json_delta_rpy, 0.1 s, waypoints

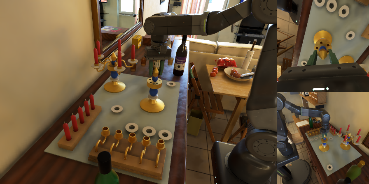R 495 -219 199, 0 0 -100, 90 43 0, 38. Base. Camera 408 521 563, 18 -82 -54, -97 -25 4

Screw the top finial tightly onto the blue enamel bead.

{"arm": {"position": {"x": -0.5, "y": 0.2, "z": 0.4}, "rotation": {"roll": 0.0, "pitch": -0.1, "yaw": -0.3}, "grip": 0.18}, "base": {"forward": -0.1, "left": -0.3, "turn_left": 0.0}}
